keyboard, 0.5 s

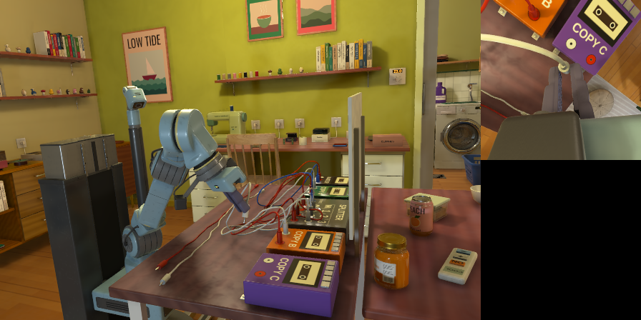R -16 229 701, 53 85 6, 42 -20 -88, 11. Base. Camera 392, -1 19 98, 100 7 0

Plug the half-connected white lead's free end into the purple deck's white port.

> d36 f37 s15 i13 e11 l10 x11
